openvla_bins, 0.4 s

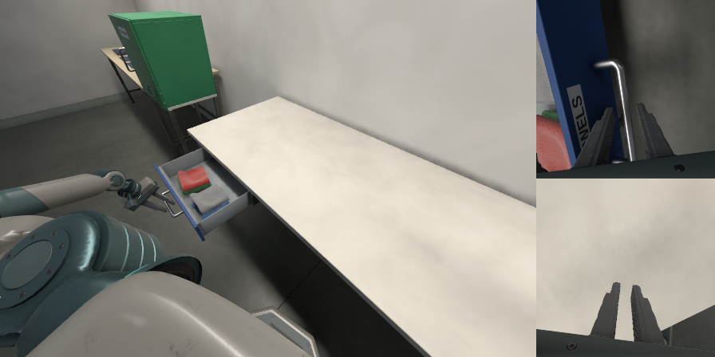R 593 177 340, 0 69 72, 6 72 -69, 18. L -456 124 811, 28 46 84, -69 71 -16, 35. Base. Head 32 46. Camera 1370, 0 -69 -72

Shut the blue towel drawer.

128 128 128 128 128 128 35 128 128 128 128 128 128 48 128 128 128 128 128
